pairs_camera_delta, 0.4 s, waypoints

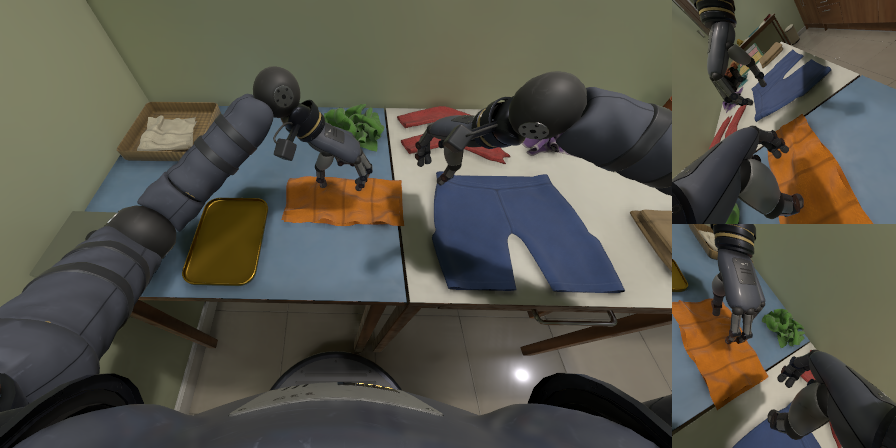R 190 -108 535, 0 54 84, -42 -76 49, 40, tips 15 19 124, 23 74 125, 6 74 125, -10 40 66, -21 39 59. L 11 -89 588, 0 54 84, -100 0 0, 60, tips 15 -9 125, 24 -84 125, 6 -84 125, -10 -40 66, -22 -39 60. Base. Head 0 57. Camera 515, 0 -54 -84

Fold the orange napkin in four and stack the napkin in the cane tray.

R: position x=+0 y=+0 z=+0 rotation rx=+0.0 ry=+0.0 rz=+0.0 grip=-1 thumb thumb_x=+0 thumb_y=+0 thumb_z=+0 index index_x=+0 index_y=+0 index_z=+0 middle middle_x=+0 middle_y=+0 middle_z=+0 ring ring_x=+0 ring_y=+0 ring_z=+0 little little_x=+0 little_y=+0 little_z=+0 | L: position x=+8 y=+29 z=+43 rotation rx=-0.1 ry=+1.2 rz=+1.2 grip=-1 thumb thumb_x=+0 thumb_y=+0 thumb_z=+0 index index_x=+0 index_y=+0 index_z=+0 middle middle_x=+0 middle_y=+0 middle_z=+0 ring ring_x=+0 ring_y=+0 ring_z=+0 little little_x=+0 little_y=+0 little_z=-1 | base forward=+0 left=+0 turn_left=+0.0
